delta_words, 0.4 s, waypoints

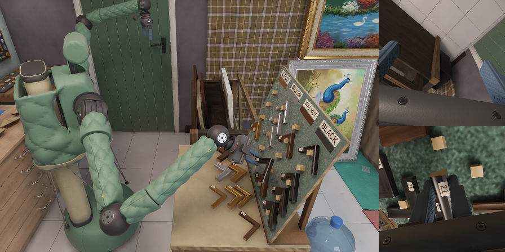R 275 699 832, 81 59 -1, 42 -58 70, 20. L -302 449 1905, 0 100 0, -47 0 88, 110. Base. Camera 1689, 0 54 84, 100 1 0

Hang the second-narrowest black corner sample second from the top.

R right 54 up 59 near 67 tipright 15 close 20 L right 0
